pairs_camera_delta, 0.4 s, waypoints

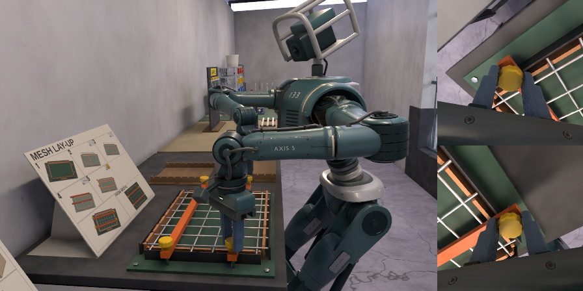R 97 109 1184, 5 97 22, 49 -22 84, 31. L 30 209 757, 4 97 22, -53 -17 83, 31. Base. Camera 436, -5 -97 -22

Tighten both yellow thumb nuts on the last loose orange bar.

R: position x=+1 y=+1 z=-2 rotation rx=+2.5 ry=+49.8 rz=+11.4 grip=-31 | L: position x=-1 y=+0 z=+2 rotation rx=+2.1 ry=+50.1 rz=+12.0 grip=-31 | base forward=+0 left=+0 turn_left=+0.0
